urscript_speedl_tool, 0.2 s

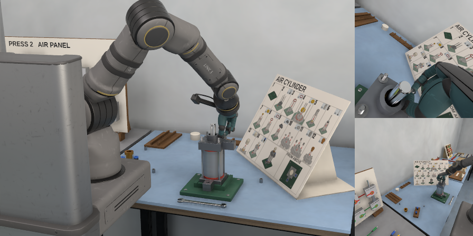R 125 467 1421, -15 99 9, 49 0 87, 1, tips 17 29 90, 15 47 91, 6 38 53. Base. Camera 1414, -1 27 96, 100 2 0

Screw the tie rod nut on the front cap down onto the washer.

speedl(in_tool([-0.001, -0.001, -0.001, 0.25, -0.03, -1.36]), a=5)
rq_move(247)
set_thumb([0.001, -0.040, 0.020])
set_index([-0.005, 0.040, 0.020])
set_middle([0.000, 0.000, 0.000])
set_base([0.000, 0.000, 0.00])
